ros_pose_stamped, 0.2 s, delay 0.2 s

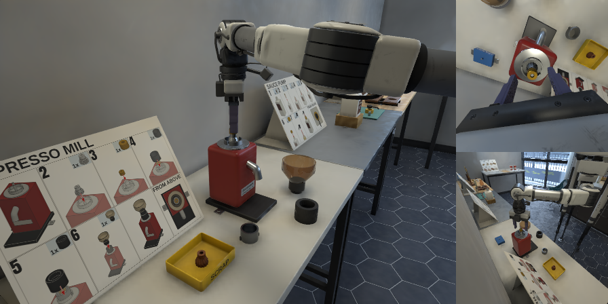R 847 -111 238, 0 1 -100, -45 89 1, 62. Camera 524 583 471, 41 -83 -38, -90 -44 -1
pose: {position: {x: 0.8467, y: -0.1107, z: 0.2376}, orientation: {x: -0.232, y: 0.973, z: 0.004, w: 0.001}}
gripper: {position: 0.0622}

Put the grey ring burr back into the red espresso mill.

pose: {position: {x: 0.8188, y: -0.0712, z: 0.2689}, orientation: {x: -0.262, y: 0.963, z: -0.010, w: 0.058}}
